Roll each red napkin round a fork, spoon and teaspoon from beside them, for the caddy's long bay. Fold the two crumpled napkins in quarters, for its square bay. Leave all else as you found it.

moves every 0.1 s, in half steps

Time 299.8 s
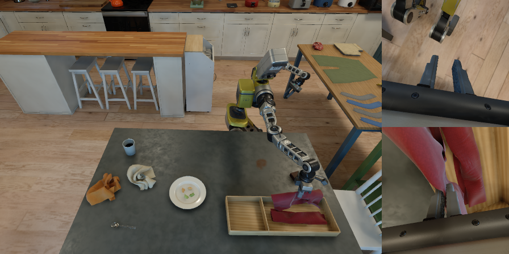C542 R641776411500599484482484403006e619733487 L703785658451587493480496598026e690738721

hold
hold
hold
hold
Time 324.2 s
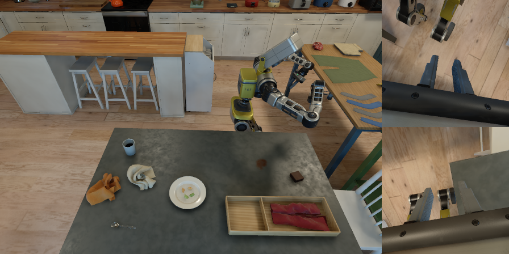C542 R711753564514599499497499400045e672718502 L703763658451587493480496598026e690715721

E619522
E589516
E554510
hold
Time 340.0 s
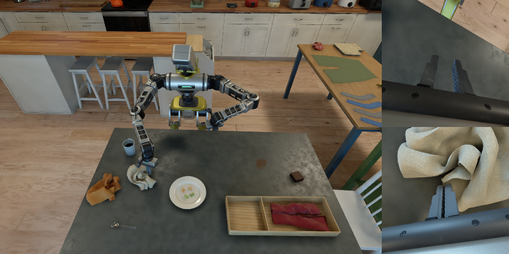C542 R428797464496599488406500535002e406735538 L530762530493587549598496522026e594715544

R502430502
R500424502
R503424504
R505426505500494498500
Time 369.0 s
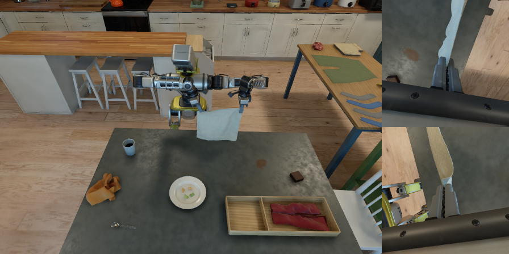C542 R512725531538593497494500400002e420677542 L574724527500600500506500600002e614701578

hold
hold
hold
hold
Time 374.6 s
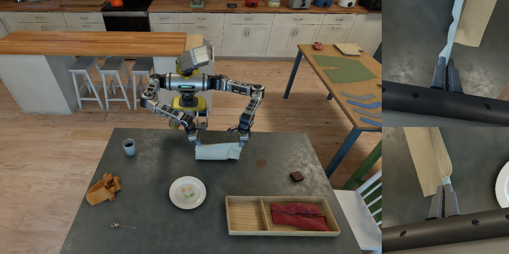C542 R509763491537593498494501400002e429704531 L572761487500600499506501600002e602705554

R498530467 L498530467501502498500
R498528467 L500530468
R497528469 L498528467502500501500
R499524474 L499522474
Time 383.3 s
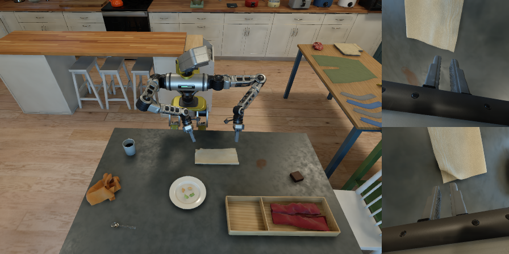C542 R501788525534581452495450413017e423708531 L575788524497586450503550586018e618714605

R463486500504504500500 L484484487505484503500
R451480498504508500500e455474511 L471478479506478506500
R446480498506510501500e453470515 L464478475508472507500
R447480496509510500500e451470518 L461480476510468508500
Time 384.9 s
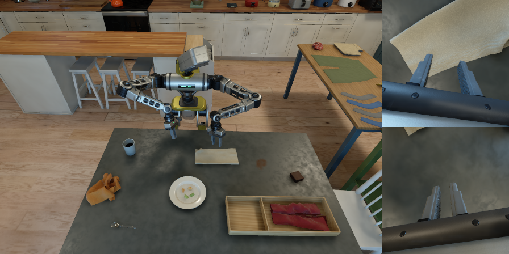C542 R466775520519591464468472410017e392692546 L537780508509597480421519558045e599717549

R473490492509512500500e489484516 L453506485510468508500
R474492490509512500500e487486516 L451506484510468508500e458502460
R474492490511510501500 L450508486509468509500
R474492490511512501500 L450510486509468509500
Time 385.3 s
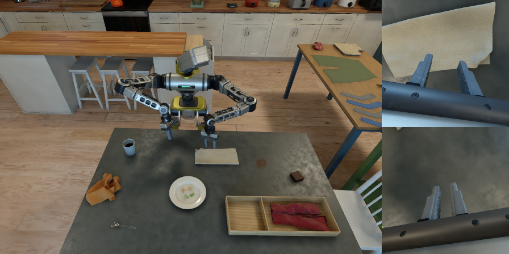C542 R460773518516594470460478411017e389690550 L527782505507599489408510537045e589718541

R474492490508512502500 L450514486509468509500
R474492490508512502500 L450516483509468509500
R473494492511512501500 L447518484510468508500
R473494492511514501500 L444524485508470507500
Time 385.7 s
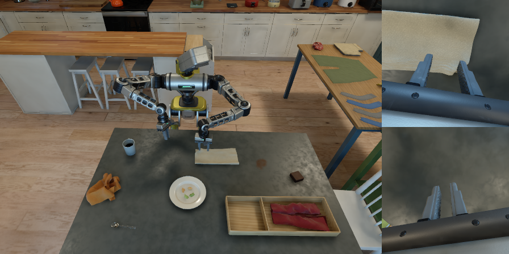C542 R454771516512596476452484414017e386689552 L515786502503600498401503513045e580722535

R473494492511514501500 L446532486507472508500
R476496494511512501500 L457534487503482506500
R484498496509510500500 L468532491
R491498500 L484518496
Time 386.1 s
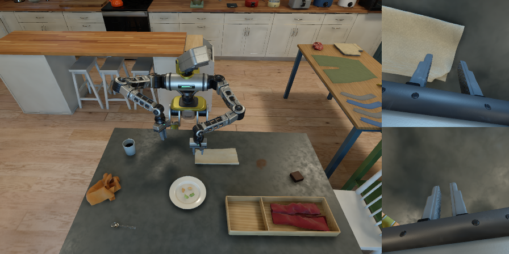C542 R450770514510598481445490417017e384689554 L506793500500600500400500503045e571727531

R497500501 L497506498
hold
hold
L500504500
L501510498
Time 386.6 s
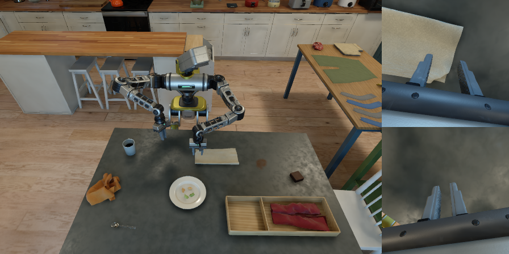C542 R450770515510598481445490417017e384690554 L506793499500600500400500503045e570728531

L501516498
L501518498e497500498
L501520498500502500500
L499520497
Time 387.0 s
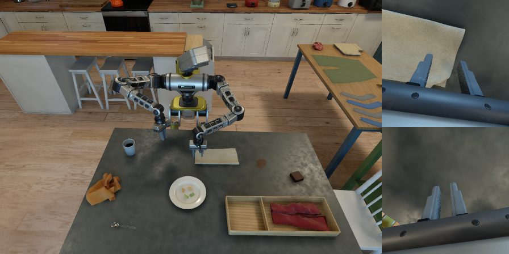C542 R450770515510598481445490417017e384690554 L507797499500600500400500503045e570728531

L501522498
L501522498
L500516500
L500510500
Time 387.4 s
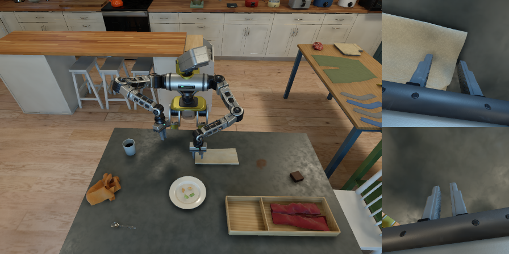C542 R450770515510598481445490417017e384690554 L507801499500600500400500504045e569731531

L501506498
hold
hold
hold
L500502500
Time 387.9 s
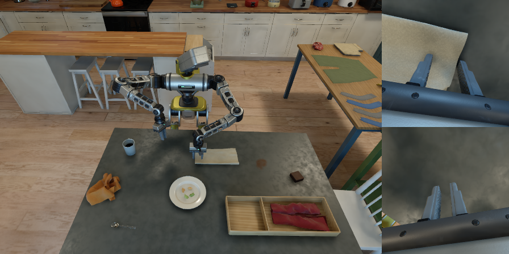C542 R450770515510598481445490417017e384690554 L507802498500600500400500504045e569731531

L500504500
L500506500
L500508500
L500510500
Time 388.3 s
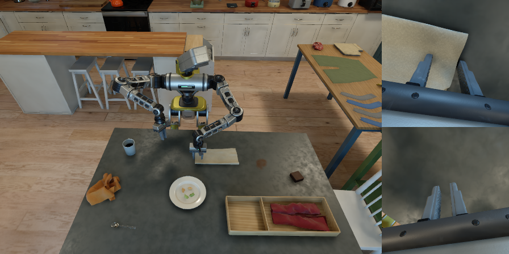C542 R450770515510598481445490417017e384690554 L507803498500600500400500504045e569731531

hold
hold
hold
L502508501500500500497
L503508502500500500496
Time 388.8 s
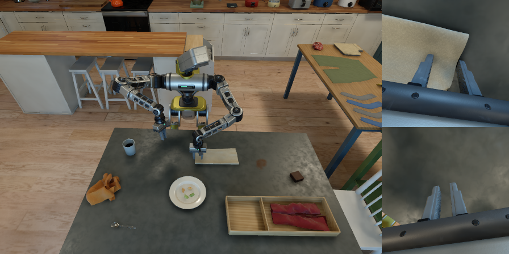C542 R450770515510598481445490417017e384690554 L507803498501600500400501503042e568731531

L503506502501500503497
L504506500
L506508501502500501497
L506508501500500500500
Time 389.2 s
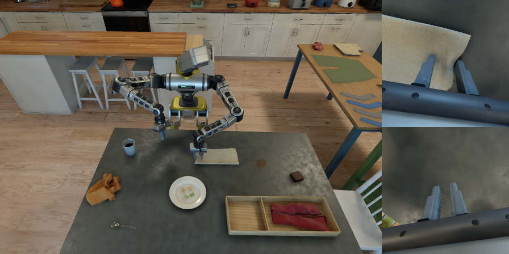C542 R450770515510598481445490417017e384690554 L507803498500600500400500503036e569731531

L506508501500500500497
L508508502
L508508502500500500497
L508508502
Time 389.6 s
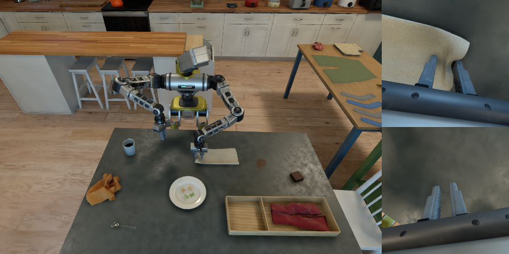C542 R450770515510598481445490417017e384690554 L509803498500600499400500503029e570731532

L506508501502500501497
L506510501
L506508501500500500497
L509508500
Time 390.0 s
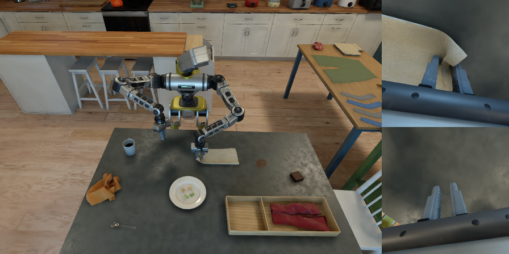C542 R450770515510598481445490417017e384690554 L509803498500600500400500504023e571731532

L509510500500500500497
L509510500
L508508502502500501497
L508510502
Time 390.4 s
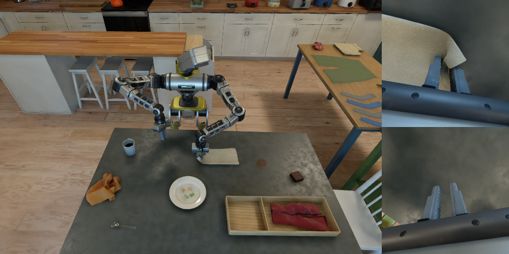C542 R450770515510598481445490417017e384690554 L510803498500600500400500504017e572731532

L506510501500500500497
L508510502
L508508502501500498497
L509508500
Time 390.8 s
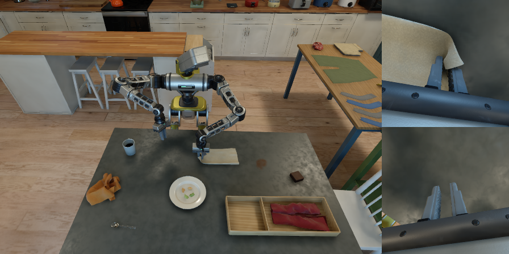C542 R450770515510598481445490417017e384690554 L511803498500600500400500504012e573731533

L506508501500500500497
hold
hold
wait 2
L503510502503500499497
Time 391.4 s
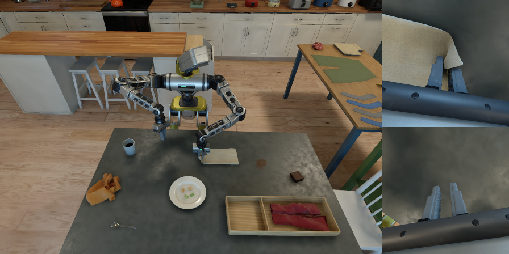C542 R450770515510598481445490417017e384690554 L512803498500600499400500504011e573731533

L503508502
L503506502500500500497
L503504502500500500500
L503500502
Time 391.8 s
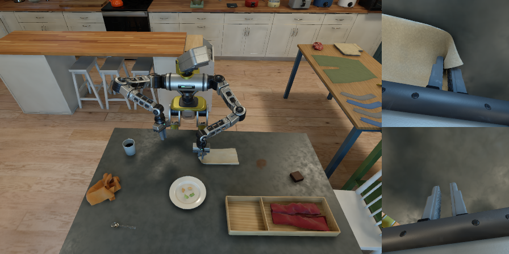C542 R450770515510598481445490417017e384690554 L512802498500600500400500504010e573731533

L502498501
L500500500500500500497
hold
L500500500
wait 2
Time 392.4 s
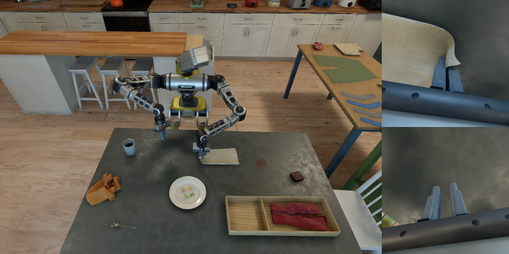C542 R450770515510598481445490417017e384690554 L512802498500600500400500504002e573731533

L503494499500500500504
L504486500
L507476499500498500500
L510470499
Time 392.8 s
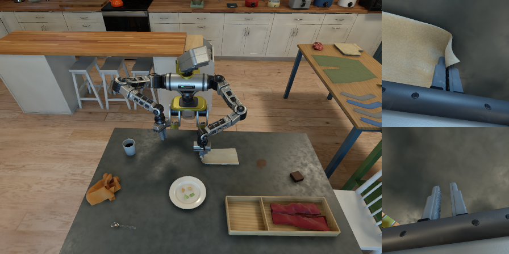C542 R450770515510598481445490417017e384690554 L514798498500600500400500503002e575730533

L512468500
L516470500
L516470500501498498500
L516470500
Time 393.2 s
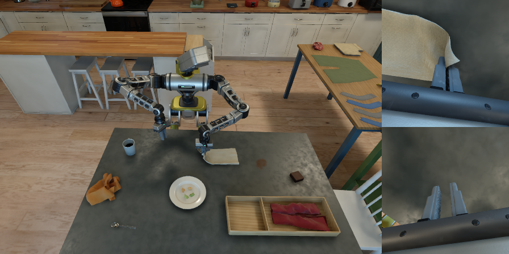C542 R450770515510598481445490417017e384690554 L517791498500600500400500502002e578726534

L519472499
L521474500
L523476499
L523476499
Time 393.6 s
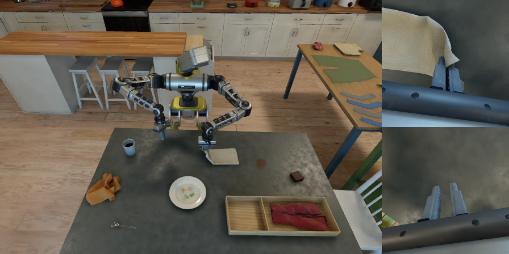C542 R450770515510598481445490417017e384690554 L522786498501600500400501502002e581724536

L525476500e521484512
L525478500e519482511
L528482499
L530484500
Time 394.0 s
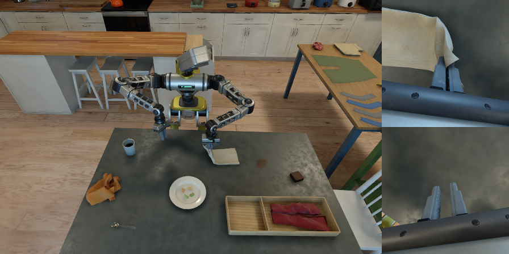C542 R450770515510598481445490417017e384690554 L528781498501600500400501502002e586720538

L530484500
L530486500
L532488500
L532490500
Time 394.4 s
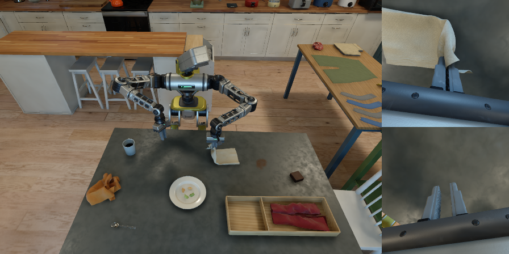C542 R450770515510598481445490417017e384690554 L534778498500600500400500502002e590719542

L527494501
L518498501
L509500500
hold
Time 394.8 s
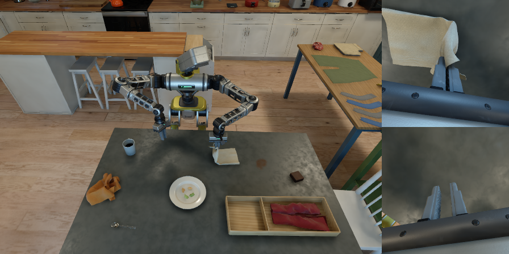C542 R450770515510598481445490417017e384690554 L538777498500600500400500502002e593719544

hold
hold
hold
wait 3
L502498501501502507500
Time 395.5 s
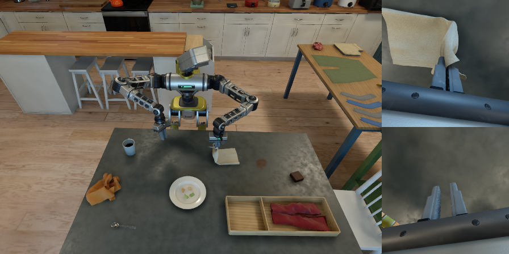C542 R450770515510598481445490417017e384690554 L538777498500600500400500502002e593719544

L504498500501502514500
L509498500500502521500
L510498499501504526500
L509498500502504529500
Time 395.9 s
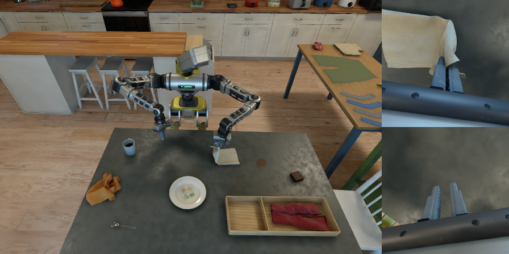C542 R450770515510598481445490417017e384690554 L539777498483599502402483505002e598720548

L511498501501502528500
L512498500501504528500
L513500501502504529500
L513500501502504529500
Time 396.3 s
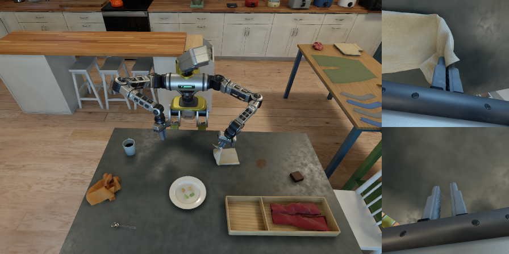C542 R450770515510598481445490417017e384690554 L542777498462593503408462507002e603722555

L513500501501504528500
L513500501501502528500
L516502500501502528500
L521506500502502524500
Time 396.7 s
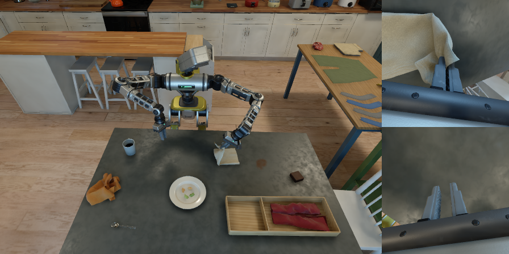C542 R450770515510598481445490417017e384690554 L546777498444583505418444508002e606725560

L522510501503500523500
L522514501503500520500e507504513
L522514501501500519500
L522516501502500517500
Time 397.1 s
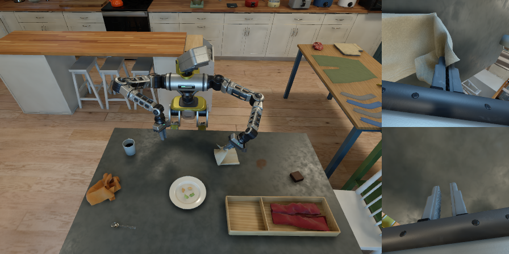C542 R450770515510598481445490417017e384690554 L551780498432573506427432507002e607726563

L521518503502500517500
L520518502501498514500
L521520500501496507500
L521522500501496503500
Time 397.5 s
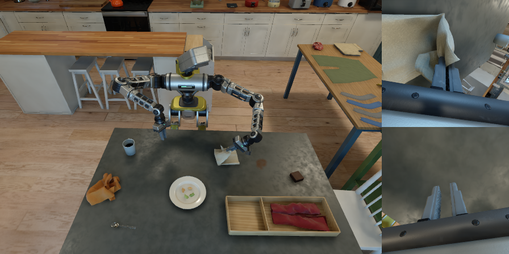C542 R450770515510598481445490417017e384690554 L555784498426567506433426505002e608729564

L521522500500494500500
L521524500500494500500
L519524499500494500500
L513522501500496500500
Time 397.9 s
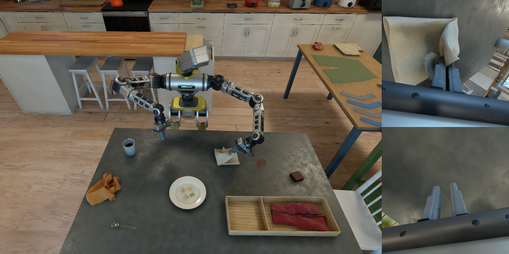C542 R450770515510598481445490417017e384690554 L560789498426567503433426503002e608731565

L509514500
L504508500500498500500
hold
hold
